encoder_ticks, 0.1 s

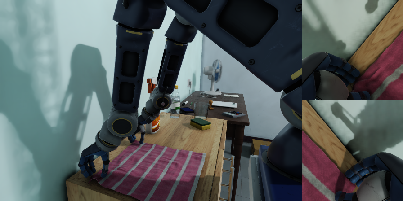R joints 15 46 -6 114 131 21 -148, 712 -265 23, -1 0 -100, 100 3 -1, 28, tips 12 19 104, 18 60 106, 3 60 106, -10 60 102. L joints -16 45 7 115 -131 23 149, 705 -25 24, 0 0 -100, -100 -4 0, 28, tips 12 -19 104, 18 -60 106, 3 -60 106, -10 -61 102. Torso joints 532. Camera 348 343 352, 43 -88 -22, -90 -44 0
2223,2567,1984,3340,3541,2292,363,28,12,19,104,18,60,106,3,60,106,-10,60,102,1871,2561,2123,3358,557,2309,3740,28,12,-19,104,18,-60,106,3,-60,106,-10,-61,102,532

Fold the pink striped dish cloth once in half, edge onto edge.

2215,2582,1972,3338,3558,2307,351,28,12,19,105,18,60,106,3,60,106,-10,61,102,1883,2577,2136,3358,520,2324,3769,28,12,-19,105,18,-60,106,4,-60,106,-10,-61,102,533
